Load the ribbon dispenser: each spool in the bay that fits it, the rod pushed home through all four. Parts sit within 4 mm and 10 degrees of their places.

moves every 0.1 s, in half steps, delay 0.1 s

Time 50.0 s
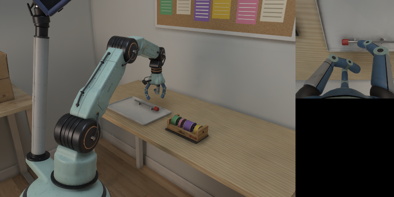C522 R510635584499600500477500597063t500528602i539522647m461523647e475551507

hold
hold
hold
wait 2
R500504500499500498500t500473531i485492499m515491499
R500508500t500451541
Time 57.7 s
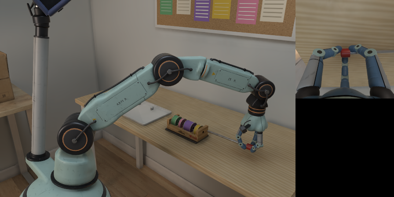C522 R599642466499600502476498597020t500483645i517511645m485509646e516559458

R491522508501502502500
R488514511
R486506512t500528482i466477471
R486500515
R486498515
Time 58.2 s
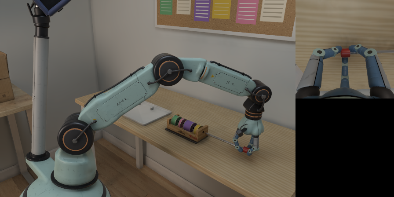C522 R597646469497600503477497597020t500483645i517510645m485509646e516559459

R486500515
R489500512
R493500507
R497498502
hold
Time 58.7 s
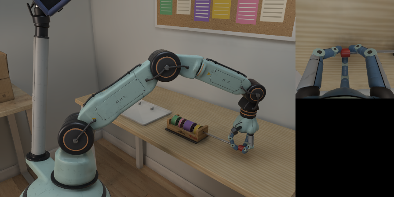C522 R594646472498600503477497597020t500483645i517510645m485509646e514556461

hold
hold
R495500506
R486500512
R477500523
R468500534
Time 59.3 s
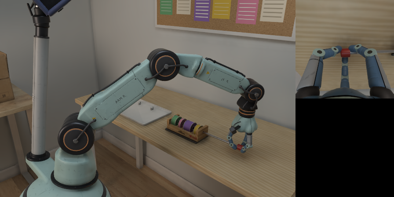C522 R592646474497600503477497597020t500483645i517510645m485509646e512554462

R461498542
R458498541
R458498541
R463500541
R470500533
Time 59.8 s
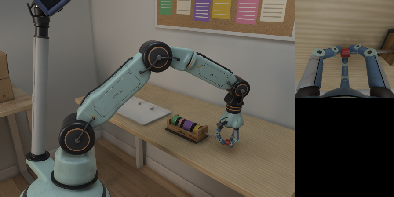C522 R581646485498600503477497597020t500483645i517510645m485509646e505547467

R480498521
R490500510
R497500502501500502500
hold
hold
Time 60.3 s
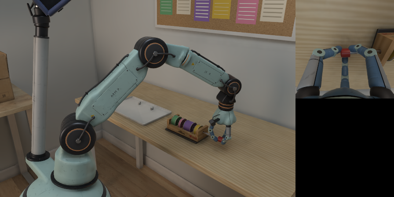C522 R577646489497600503477497597020t500483645i517510645m485510646e503546468

R498500504
R491500508
R484498516499500498500
R479498522
R475500527
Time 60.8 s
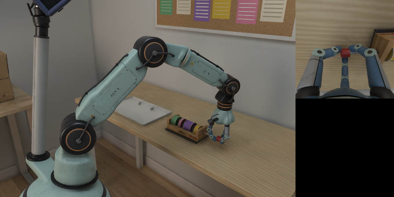C522 R576646491498600503477497597020t500483645i517510645m485509646e502545469

R475500527
R479498522
R486500515
R493500507
Ri465477470m533478471
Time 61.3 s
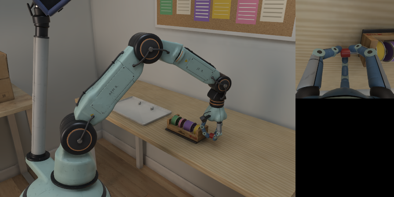C522 R570646497498600502477497597020t500483645i517510645m485510646e498543471

R500500500
hold
Rt500522488i472482480m527482480
Rt500508497i490493495m510493495
Rt500499500i501500500m499500500
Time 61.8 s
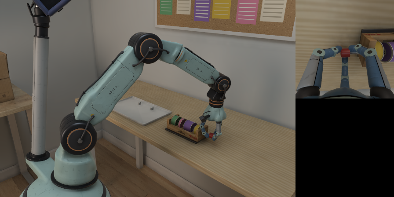C522 R570646497498600502477497597021t500483646i517510646m485509646e498543471

Rt500497500i502501500m498502500
Rt500496500i504502500m496502500
Rt500491500i508505500m491505500
Rt500491500i508505500
Rt500494500i504502500
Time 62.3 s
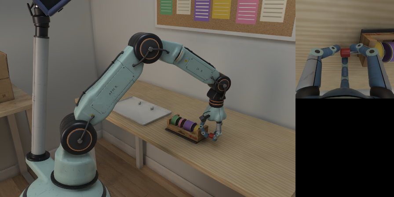C522 R570646497498600502477497597037t500474646i524514646m478513646e498543471

Rm498501500
Ri501501501
Ri501501501
hold
Ri501501501
hold
R500500500503500505500
R502498499510500510500
R503496498517500517500
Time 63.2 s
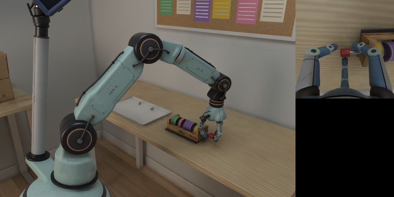C522 R570646497495600504478495597043t500470646i526515647m475515646e500544471

R504494495522502521500
R508494497527502525500i500500499
R510494498528500527500
R513494498528500527500
R514496500527500525500
